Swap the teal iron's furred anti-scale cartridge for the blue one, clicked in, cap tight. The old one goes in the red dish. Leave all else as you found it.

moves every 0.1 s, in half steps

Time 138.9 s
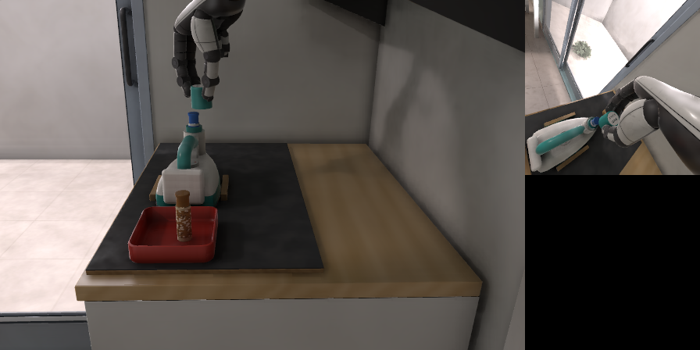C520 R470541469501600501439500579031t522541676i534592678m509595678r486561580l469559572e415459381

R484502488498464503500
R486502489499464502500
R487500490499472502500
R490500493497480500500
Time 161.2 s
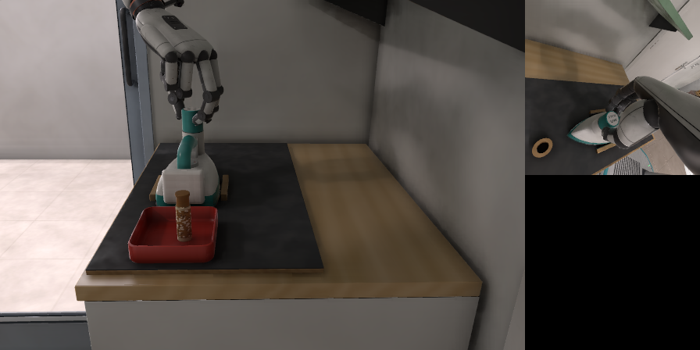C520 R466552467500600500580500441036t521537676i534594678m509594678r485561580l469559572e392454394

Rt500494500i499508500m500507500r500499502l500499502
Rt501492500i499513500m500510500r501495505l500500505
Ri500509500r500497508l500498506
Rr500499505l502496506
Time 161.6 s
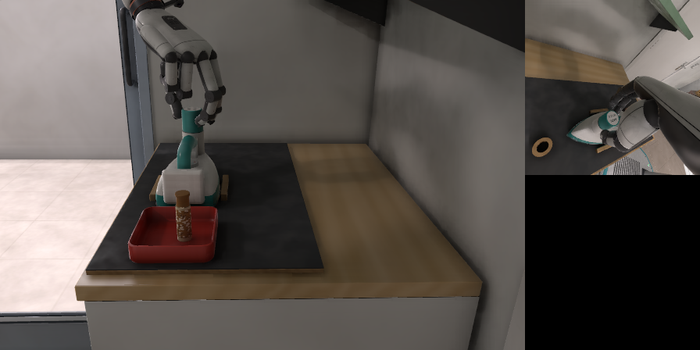C520 R466552467500600500580500441054t521529676i534605678m509604678r486557585l469559577e392454394

Rr500500504l502497505
Ri500499500r500500503l501498504
R500496497500492500500r500500503
R501496498500470500500t500500501r500500503l500500503
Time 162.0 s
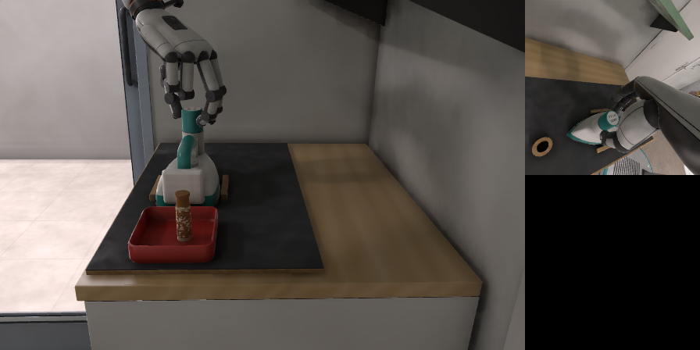C520 R466552467500600500581500441056t521528676i534605678m509605678r486557589l470555582e392454394

R501496498500444500500r500500503
R501496496501424498500r500500503
R501496496501412498500
R500496497503410500500
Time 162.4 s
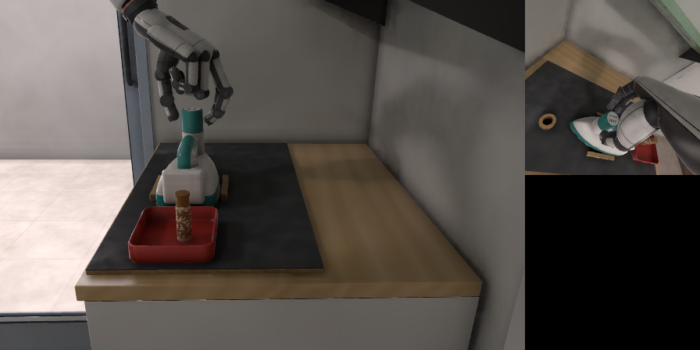C520 R466552467500600499600500492055t521528677i534605678m509605678r486557593l470555584e387444382

R500498497503410500500
R501496496503424500500
R501496496503442500500
R500496497503454500500
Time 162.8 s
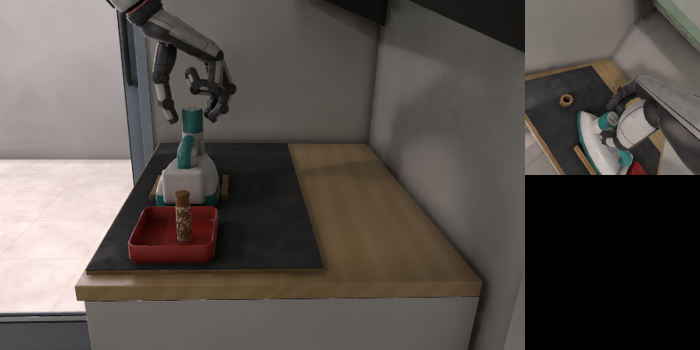C520 R466552467500600498589501546055t521528677i534604678m509605678r486557594l470555585e387439372

R500496497503458500500
R500496497504462501500
R501498496503466502500
R501498496502468501500
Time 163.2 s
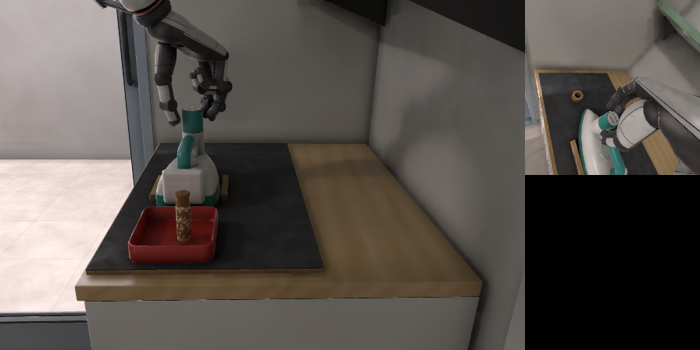C520 R466552466500600499572501570055t521528677i534604678m509605678r486557594l470555585e388439369

R501496498503468500500
R501496498502468501500
R500498497502468501500
R500498497502464501500
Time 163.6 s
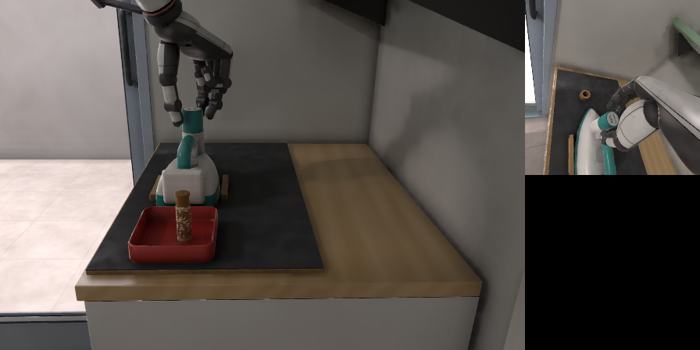C520 R466552466501600499553501585055t521528677i534604678m509605678r486557594l470555585e391439368

R501498498502462501500
R501498498502460501500
R498498499502454501500
R498496499503446502500
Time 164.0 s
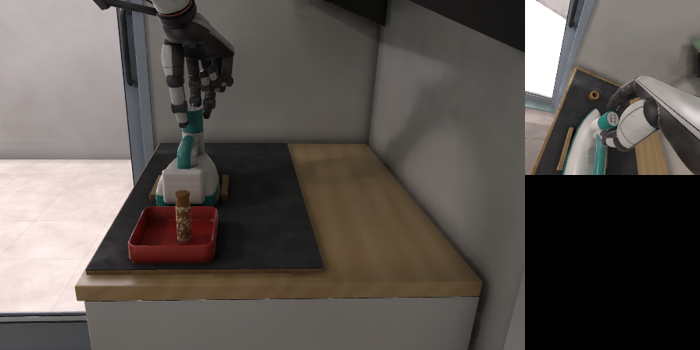C520 R466552466501600499524501597055t521528677i534604678m509605678r486557594l470555585e395441369

R501496498503440502500
R501498498500428503500
R500500497499416502500
R501500498500412503500
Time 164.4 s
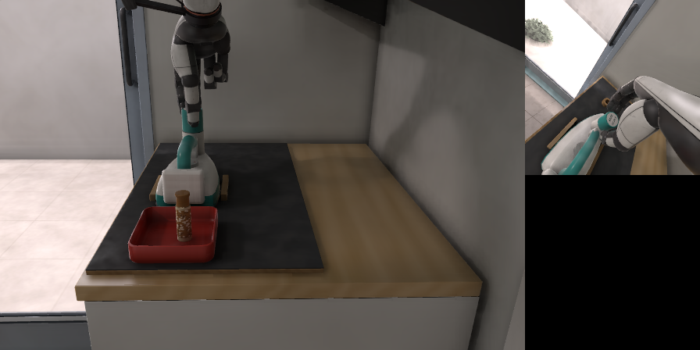C520 R466552467502600500470501596055t521528677i534604678m509605678r486557594l470555585e406449375

R500498497499412504500
R500500497498420503500
R500500497498434503500
R500500497498454503500
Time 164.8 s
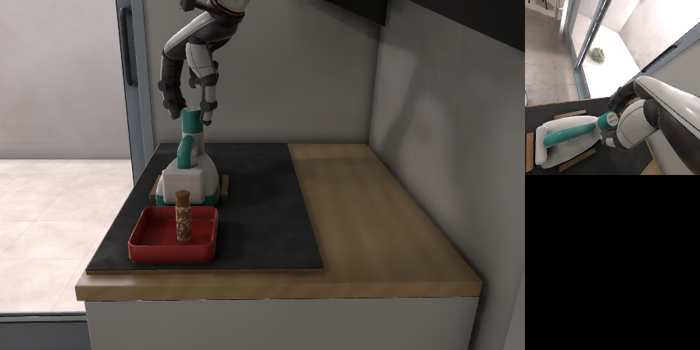C520 R466551467501600501422501563055t521528677i534604678m509605678r486557594l470555585e417463384

R498500499498478503500
hold
R498498499499498502500
hold
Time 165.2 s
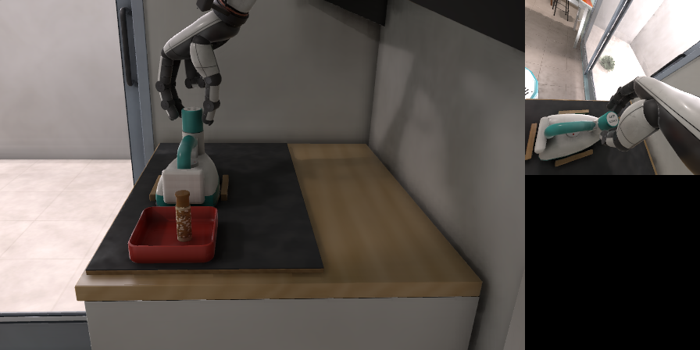C520 R466552467500600500416500555055t521528677i534604678m509605678r486557594l470555585e419467387

hold
Rt500504500i500497500m500497500
Rt500509500i500492500m500492500
Rt500513500i500488500m500488500
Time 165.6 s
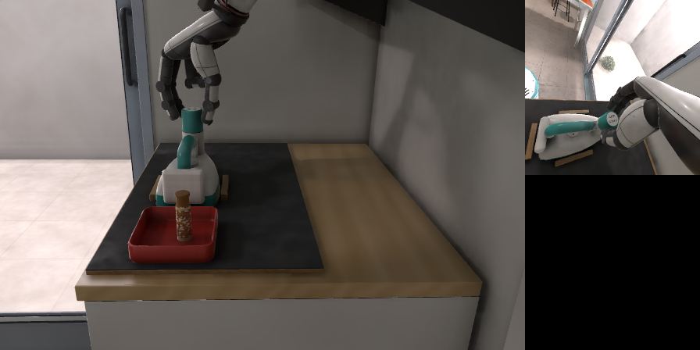C520 R466552467500600500416500554048t522532677i534601678m509602678r486557594l470555585e420468387

Rt500511500i500489500m500489500
Rt500508498i499497499m500497499r500500499l501500499
Rt501519494i498495498m500495497r500500496l501501497
R498500499500504500500t502528490i498490496m500491495l501501496
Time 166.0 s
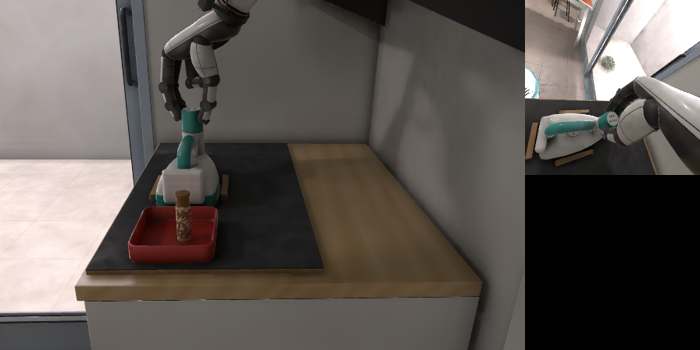C520 R466552466500600500416500554033t521539677i533594678m509594677r486557592l470555583e420468387

R497498500500518500500t503529490i499488496m500489495r500500496l501501496
R496496499500536500500t503531489i498486496m500487495r500500496l501501496
R496496499501556498500r500500496
R497496500503570500500t504532489r500501496l500501497
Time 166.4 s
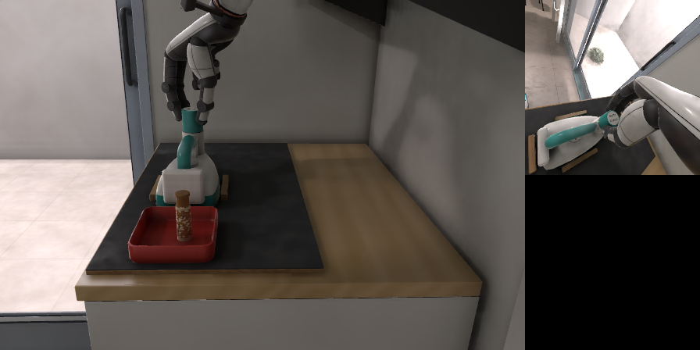C520 R466552466500600499432501573031t521541676i533593677m509593676r486557587l470557578e416460382

R497496500503578500500i498486496r500501496l500501497
R497496500501580498500
R496496502502580497500t504531489r499501496l500501497
R496496502502578497500
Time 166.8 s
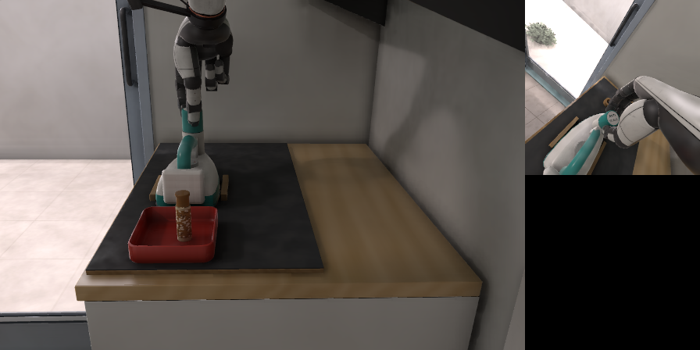C520 R466552466499600499484501599031t521541676i533593677m509593676r486558583l470558575e404447374

R497496500502572497500
R499496502502564497500t504530490i498488496m499489496r500502498l500501498
R499496502500554497500
R499496502500546497500
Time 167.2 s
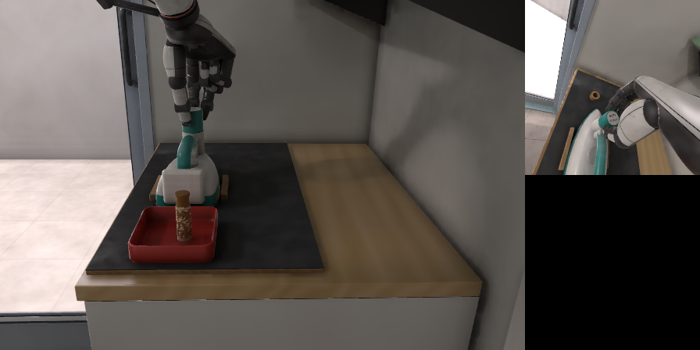C520 R466552466498600500533501595031t521541676i533593677m508593676r486560580l469559572e395441369

R499496502500540497500
R500496500500538497500
R500496500500536497500
R500496500500532497500t504531489i498486496m500488495r499501500
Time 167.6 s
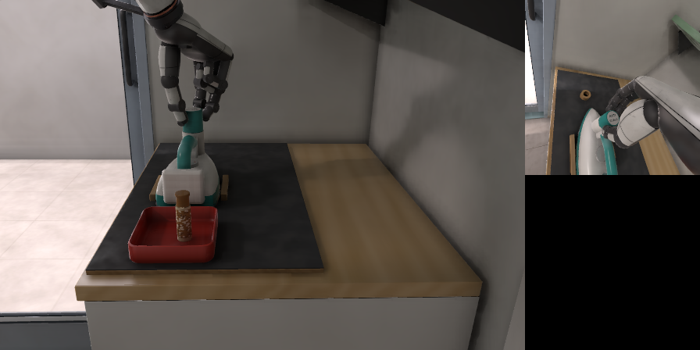C520 R466552466499600500558501581031t521541676i533593677m508593676r486560579l469560572e390439368

R500496500500532497500
R500496500500534497500
R502496501500534497500
R502496501498538499500
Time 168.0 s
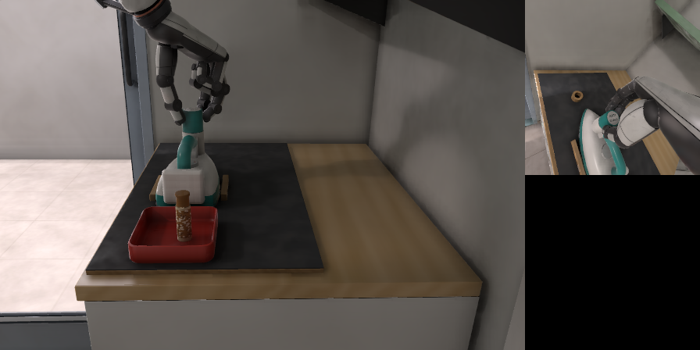C520 R466552466499600500577500564031t521541676i533593677m508593676r485561579l469560572e388439369

R502496501498542499500
R502496501500550497500
R503496500500560497500
R503496500498568499500
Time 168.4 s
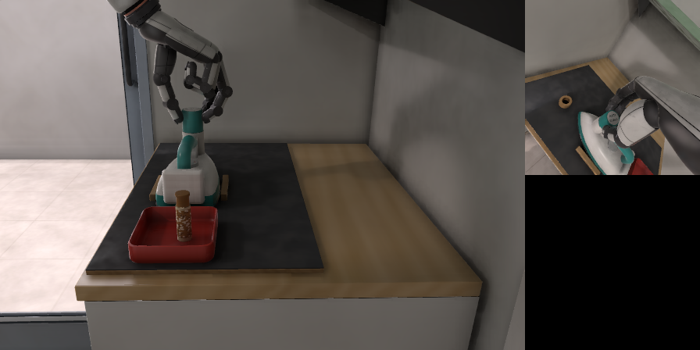C520 R466552466499600501595500532031t521541676i533593677m508593676r485561579l469560572e386440373

R503496500498576499500
R501496498498580499500
R500496497498580499500
R500496497497572500500
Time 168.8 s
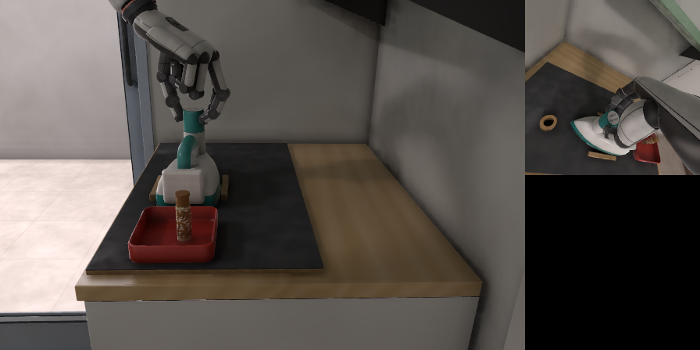C520 R466552467500600501597500475031t519542675i534593677m509594676r485561579l469560572e388446385

R497498498499560502500
R498498496499542502500
R496498495499522502500t510529490m499485495
hold
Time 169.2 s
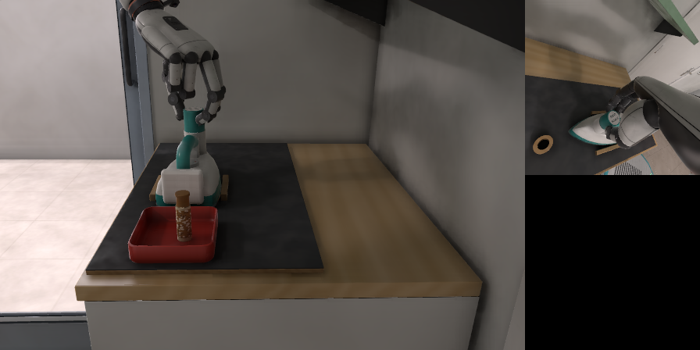C520 R466552467501600501584500446030t515543675i534592677m509596677r485561579l469560572e391453393

Rt514529490
hold
Rt515528491
R498498496499504502500
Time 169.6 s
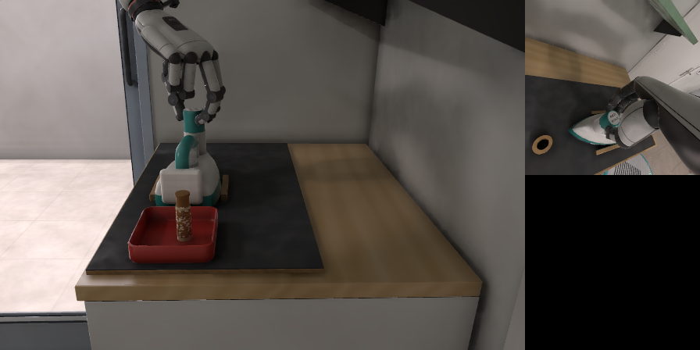C520 R466552467501600500584499446030t516543675i534593677m509595677r485561579l469560572e391453393

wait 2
Rt512522494i497489497m499488496
Rt505509498i499496499m500495499
R494498498t500499500i500501500m500501500
Rt500499500i500501500
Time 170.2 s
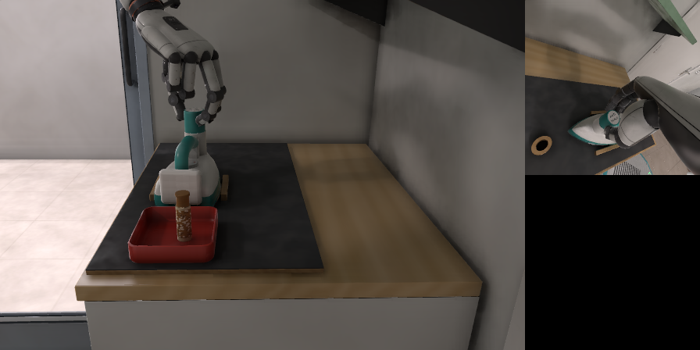C520 R466552467501600500584499446032t516542675i535594677m509597677r485561579l469560572e391453393

Rt500498500i500501500m500501500
Rt500498500i499501500m500501500
Rt500494500i499504500m500504500r500499501l500499501
Rt502489501i499510500m500510500r500500505l501498505
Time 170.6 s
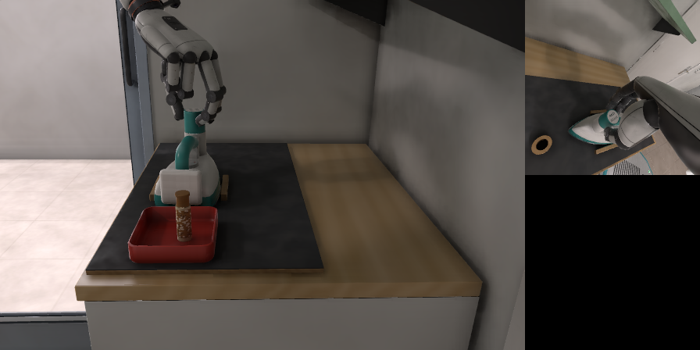C520 R466552467501600500583499445039t516539675i535598678m509600677r485560580l469559572e391453393

Rt504489501i498510500m500508500r500498505l501498504
Rt504493501i499506500m500503500r500497509l501498508
R500496500i500499500m500498500r500499506l500499505
R501486498r500500505l500500504
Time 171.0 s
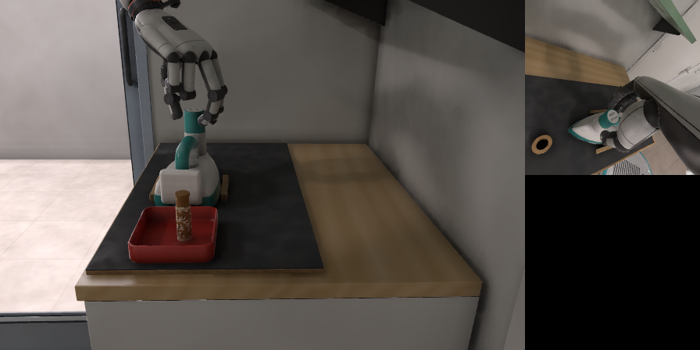C520 R466552467500600500583500445056t520529676i534606678m509606677r486558589l469556581e391453393

R500474497t501499500r500500503l501500502
R500452497r500500503l501500502
R500434497t501497500i500503500m500503500l501500502
R496424495r500499502l501500502
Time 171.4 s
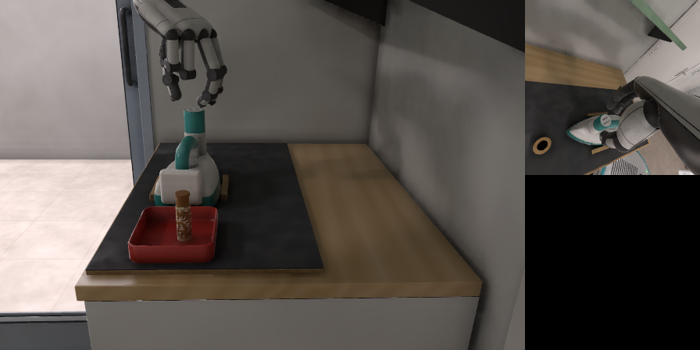C520 R466540466500600500583500445058t521527676i534606678m509606677r486558593l469557583e390451391

R491422488t500497500l501499501
R481432475t500497500i500503500m500503500l501499501
R470446460
R458470446t500496500i500503500m500503500
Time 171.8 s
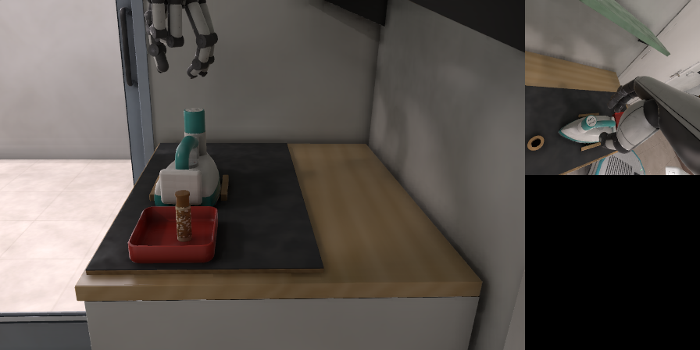C520 R461527460501600500583500445065t521524676i534610678m509610678r486557594l470555584e386445384

R452488438t500498500
R460498447t500498500i500502500m500502500
R475500466499500502500t500499500
R488500483
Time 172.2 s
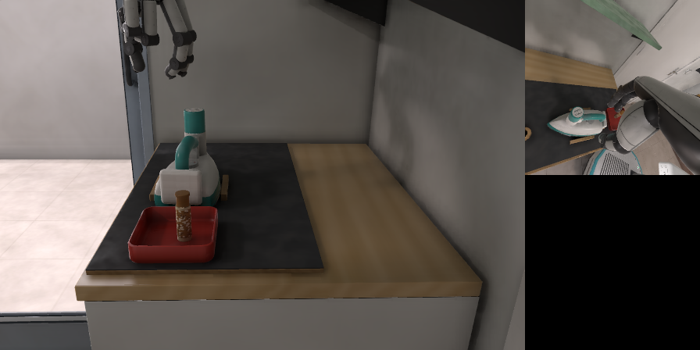C520 R454527451501600501584500445069t521521676i534612678m509612678r486557594l470555584e380439374

hold
hold
hold
hold
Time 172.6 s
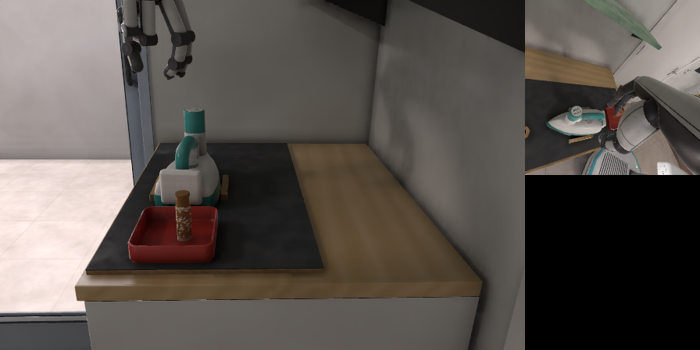C520 R453527451500600500584500445070t521521676i534612678m509612678r486557594l470555584e380438374

hold
hold
hold
hold
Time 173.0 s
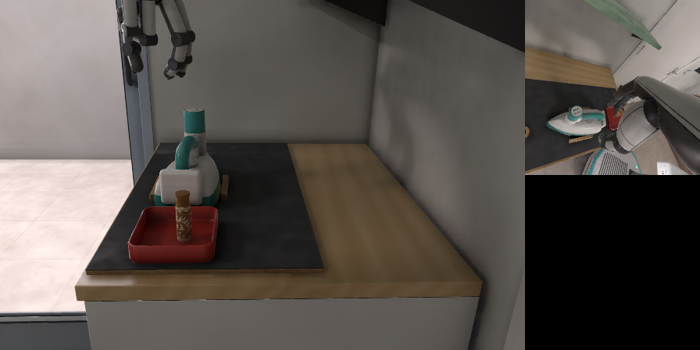C520 R453527451500600500584500445070t521521676i534612678m509612678r486557594l470555584e380438374

hold
hold
hold
hold
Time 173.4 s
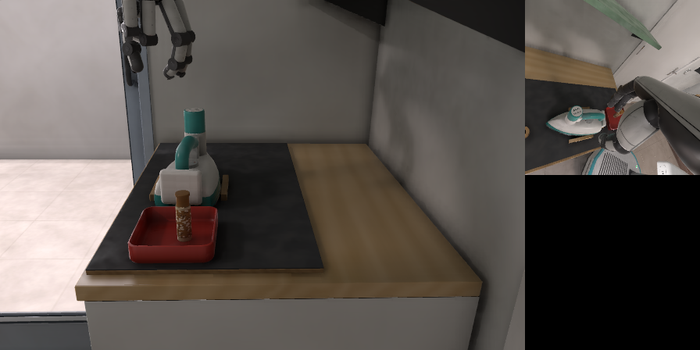C520 R453527451500600500584500445070t521521676i534612678m509612678r486557594l470555584e380438374

done
